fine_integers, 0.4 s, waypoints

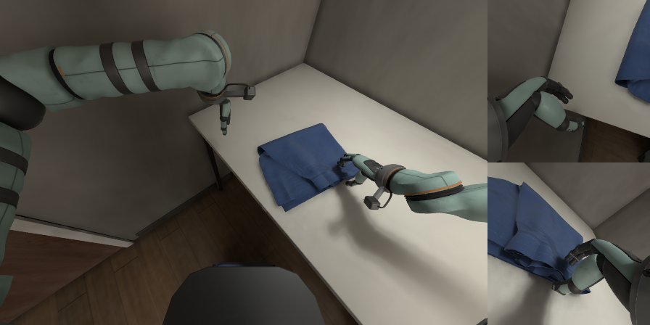R 448 -308 797, 17 3 -98, 97 17 18, 45, tips 13 11 105, 18 68 105, 3 68 105. L 549 50 898, -26 0 -97, -97 0 26, 42, tips 13 -12 104, 18 -66 105, 3 -67 105. Base. Head 0 42. Camera 214 -1 1231, 54 0 -84, 0 -100 0
44846,-30839,79707,19469,23098,2074,4482,1285,1058,10453,1765,6789,10517,346,6811,10544,54886,5043,89753,20808,-20789,-2734,4177,1253,-1213,10421,1767,-6638,10528,331,-6662,10510,0,0,0,-10,7317

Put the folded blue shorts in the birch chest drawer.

44749,-30926,83815,19719,24557,-299,4529,1243,1025,10477,1817,6816,10558,374,6857,10498,54885,5057,89757,20806,-20787,-2728,4184,1267,-1201,10421,1850,-6694,10527,328,-6599,10509,-10,-7,-2,-10,7317
